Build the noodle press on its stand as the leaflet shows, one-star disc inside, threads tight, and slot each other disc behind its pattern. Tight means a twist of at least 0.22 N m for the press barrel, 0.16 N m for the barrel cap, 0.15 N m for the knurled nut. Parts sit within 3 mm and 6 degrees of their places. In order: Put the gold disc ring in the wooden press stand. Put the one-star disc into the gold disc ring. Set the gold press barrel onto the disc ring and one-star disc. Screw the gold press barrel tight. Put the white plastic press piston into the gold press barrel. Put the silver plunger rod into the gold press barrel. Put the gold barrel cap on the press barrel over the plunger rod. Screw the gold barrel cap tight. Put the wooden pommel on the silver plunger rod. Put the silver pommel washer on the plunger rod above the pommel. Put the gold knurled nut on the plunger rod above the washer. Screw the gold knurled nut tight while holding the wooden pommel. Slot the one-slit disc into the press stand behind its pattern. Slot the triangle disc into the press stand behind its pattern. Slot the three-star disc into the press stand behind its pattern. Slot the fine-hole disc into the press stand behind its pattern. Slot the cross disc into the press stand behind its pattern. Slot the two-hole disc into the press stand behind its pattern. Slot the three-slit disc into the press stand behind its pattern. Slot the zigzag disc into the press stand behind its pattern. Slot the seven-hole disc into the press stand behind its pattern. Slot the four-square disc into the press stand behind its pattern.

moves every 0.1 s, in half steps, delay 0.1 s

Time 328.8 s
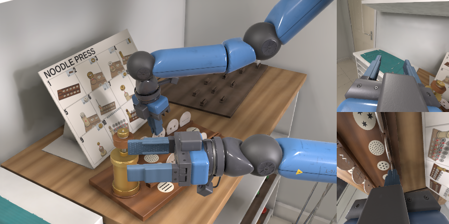C531 R491652476517597519424500565001e559583480 L481601375400500492492500600064e619605387

hold
hold
hold
hold
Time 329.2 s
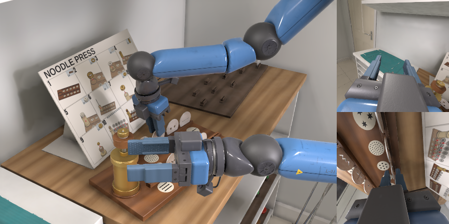C531 R491652476517597519424500565018e559583480 L481601375400500492492500600064e619605387

hold
R503474503500502500500
R506448508500504500500
R515446522500510503500
R527456538502520504500
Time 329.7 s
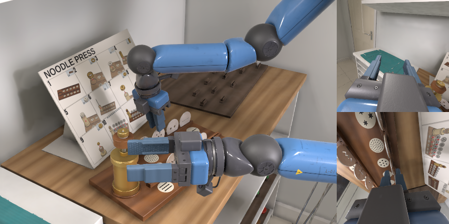C531 R492647477516597519425500566018e560584480 L481601375400500492492500600064e619605387

R544474564505534507500
R559490586505544510500
R567502599504550517500
R567504602505552521500
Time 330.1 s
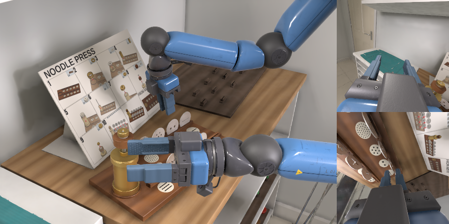C531 R500640490515597517442494582018e571593487 L481601375400500492492500600064e619605387

R569506603505552518500
R569506603504554514500
R569506600502554507500
R569504600502552504500
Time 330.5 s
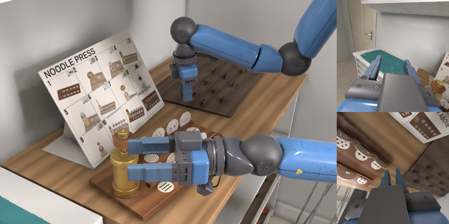C531 R515641512507599515480486597018e588602495 L481601376400500492492500600064e619605387

R569504600503552506500
R570506601502552507500
R571506600500552506500
R570504599500552503500
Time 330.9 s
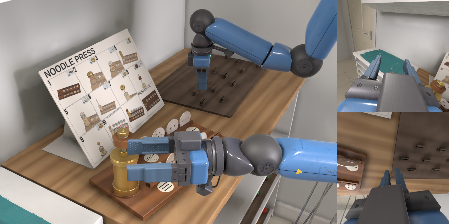C531 R530642534508599513520486597018e598604499 L481601375400500492492500600064e619605387

R569504600502552504500
R569504600502554507500
R569504600502554507500
R567504602502552507500
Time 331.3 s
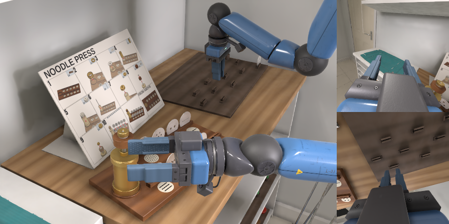C531 R543643553508599509552488585018e603605504 L481601375400500492492500600064e619605387

R567504602500552506500
R567504602500554506500
R569506600500554506500
R569504600502552504500
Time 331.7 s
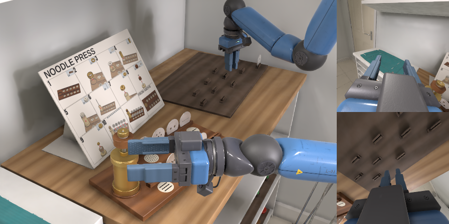C531 R560644577506600506585492553018e604604512 L481601375400500492492500600064e619605387

R567504602502552504500
R567504602500552506500
R567504602499554504500
R567502602499554504500
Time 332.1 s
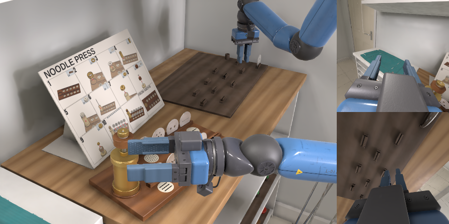C531 R575645599503600504599496516018e605600525 L481601375400500492492500600064e619605387

R567502602499552504500
R567504599499552504500
R562502592499548501500
R553502578499542501500
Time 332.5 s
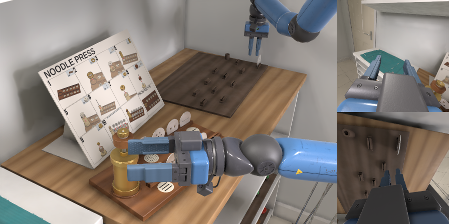C531 R588646618501600501598499481018e608591543 L481601376400500492492500600064e619605387

R534512552500528503500
R515520525501514501500
R503514508
hold
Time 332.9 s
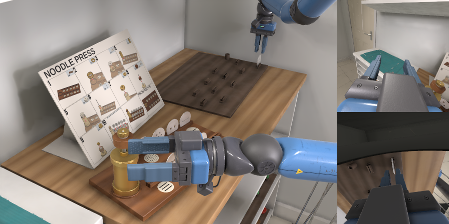C531 R598649632500600500590500456018e610581554 L481601376400500492492500600064e619605387

R500498500
hold
hold
hold
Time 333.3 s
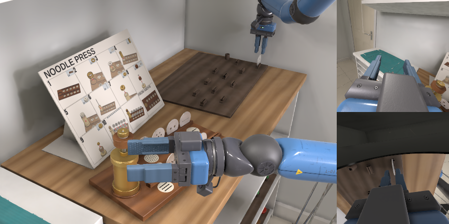C531 R598650633500600500589500455018e610581554 L481601375400500492492500600064e619605387

hold
hold
R500510500
R500520500
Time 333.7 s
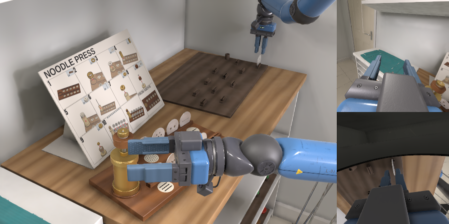C531 R598650633500600500589500455018e610581554 L481601375400500492492500600064e619605387

R500524500
R501522499
R501512499
hold
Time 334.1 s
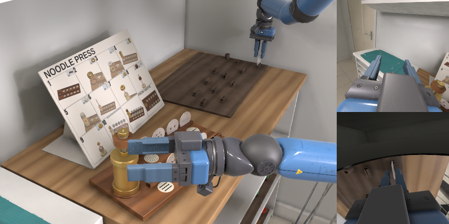C531 R598655633500600500589500455018e610580555 L481601375400500492492500600064e619605387

hold
R500500500500500500482
hold
hold
hold
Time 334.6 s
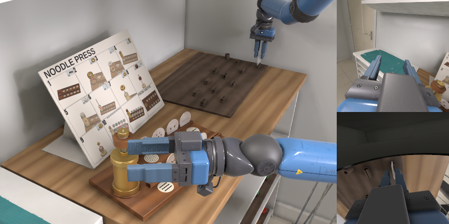C531 R598655633500600500589500455018e610580555 L481601375400500492492500600064e619605387

hold
hold
hold
hold
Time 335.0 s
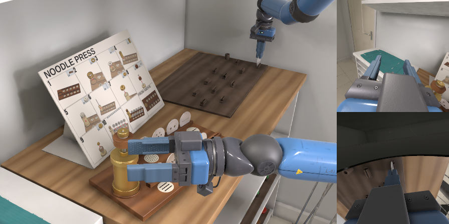C531 R598655633500600500589500455001e610580555 L481601375400500492492500600064e619605387

R500476500
R498456496
R487466472
R476486443500502500500
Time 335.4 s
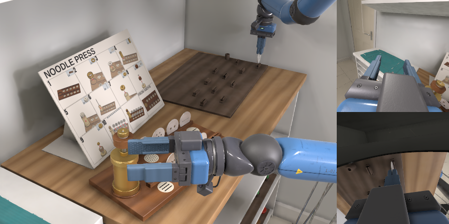C531 R598649632500600501589500455001e610582554 L481601376400500492492500600064e619605387

R465498417500504500500
R457498399501506501500
R452498389501506501500
R454498388
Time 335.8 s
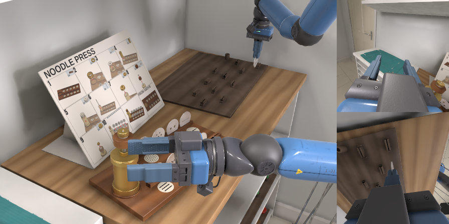C531 R590648613499600502588501452001e609594538 L481601375400500492492500600064e619605387

R455498389500504500500
R452498389501506501500
R452500389501506501500
R454500388499506501500
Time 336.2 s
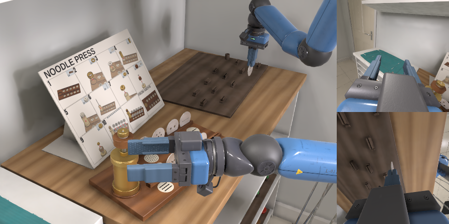C531 R579647589499600504586503449001e610603517 L481601375400500492492500600064e619605387

R454498388499506501500
R452498389501504501500
R452498389501504501500
R455498389501506501500
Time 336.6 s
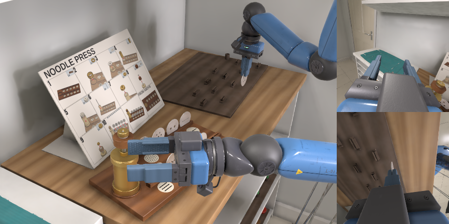C531 R569647565499600505584504446001e614607500 L481601375400500492492500600064e619605387

R454498390
R452498389499504501500
R452498389500506503500
R452498389500506503500
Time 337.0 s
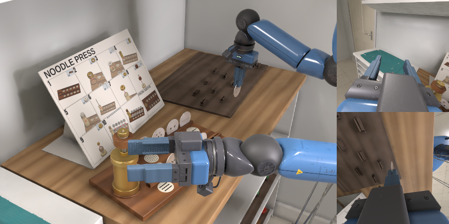C531 R560646544498600506582505443001e620607491 L481601375400500492492500600064e619605387

R454498388499506501500
R452498389499506501500
R452498389501504501500
R452498389501504501500
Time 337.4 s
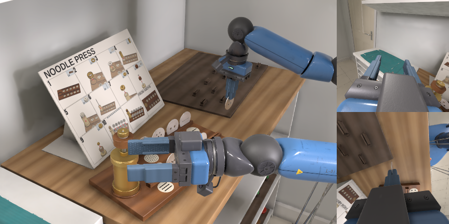C531 R549646517498600508579507439001e624607490 L481601375400500492492500600064e619605387

R452498389500506503500
R454498390
R457498399499504501500
R462500411499504501500
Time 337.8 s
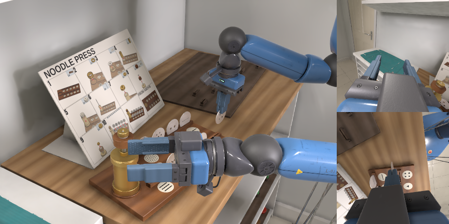C531 R540645496497600509577508437001e619607491 L481601375400500492492500600064e619605387

R475510442
R487520472499502501500
R497516492
hold
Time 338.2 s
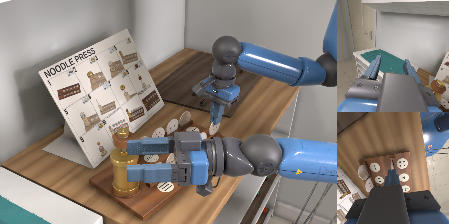C531 R534647483497599509576509435001e613607490 L481601375400501492492500600064e619605387

R500500500
hold
hold
hold
hold
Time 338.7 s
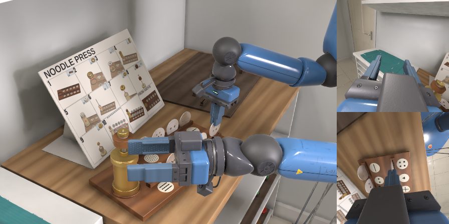C531 R534648483496600509575509435001e613607490 L481601375400500492492500600064e619605387

hold
R500502500
R499506499
R498506496
R500504497
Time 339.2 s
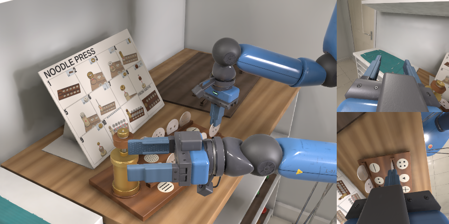C531 R534648483496600509575509435001e613607490 L481601375400500492492500600064e619605387

R501504499
R503502497
R504500496
R504500498500500497500
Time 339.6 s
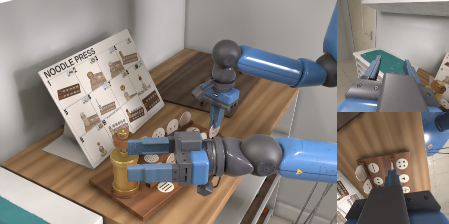C531 R534650482496600509575509435001e613607490 L481601375400500492492500600064e619605387

R503502500497500494500
R500504500494500492500
R499506501493500493500
R497508503494500495500
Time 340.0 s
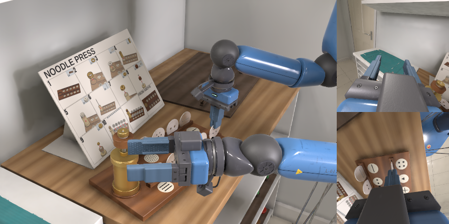C531 R534650482499600507576506435001e612607490 L481601375400500492492500600064e619605387

R497508503495500493500
R497506503
R499504501
R499502501499500499517
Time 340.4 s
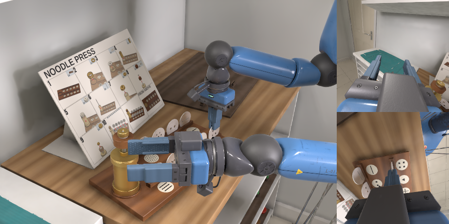C531 R533652483503600504576500435001e610607490 L481601375400500492492500600064e619605387

hold
hold
hold
hold
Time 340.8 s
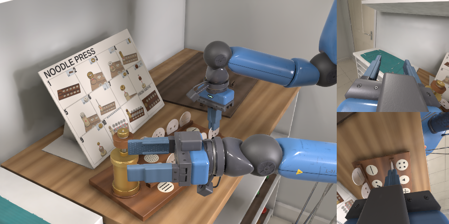C531 R533652483504600503576499435002e609607490 L481601375400500492492500600064e619605387

hold
hold
hold
hold
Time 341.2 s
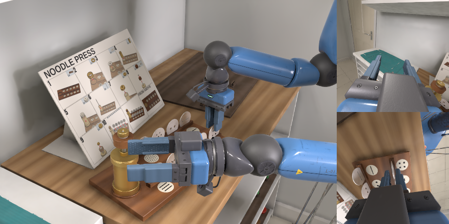C531 R533652483504600503576500435018e609607490 L481601375400500492492500600064e619605387

R503472500500500503500
R506442500500500506511
R516426501499500516500
R528424501497500527529
